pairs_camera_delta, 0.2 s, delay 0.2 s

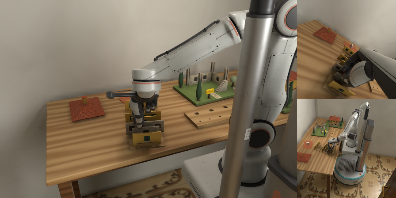R -37 90 973, 2 84 54, -11 -53 84, 9, tips 21 51 177, 34 82 178, 9 82 178, -14 57 94, -30 55 85. Base. Camera 621, -3 -89 -46

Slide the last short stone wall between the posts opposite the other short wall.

position x=+1 y=+22 z=+13 rotation rx=+0.0 ry=-0.7 rz=+0.3 grip=+1 thumb thumb_x=+0 thumb_y=+0 thumb_z=+0 ring ring_x=+0 ring_y=+0 ring_z=+0 little little_x=+1 little_y=+1 little_z=-1 | base forward=+0 left=+0 turn_left=+0.0
